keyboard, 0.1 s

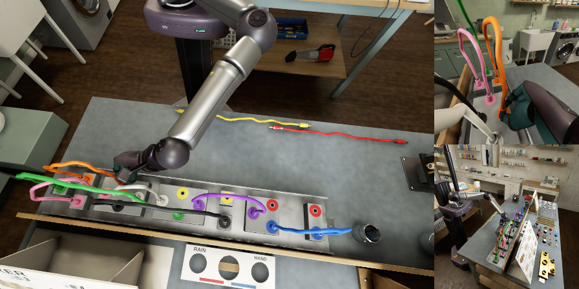R -273 578 141, -38 80 -45, -77 0 64, 2, tips 16 36 124, 16 60 125, 7 45 62, -10 43 56, -22 42 51. Base. Camera 1506, 1 91 42, 100 -1 0

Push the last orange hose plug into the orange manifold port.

> f3 x2 thumb 1 4 -3 index 1 -4 -3
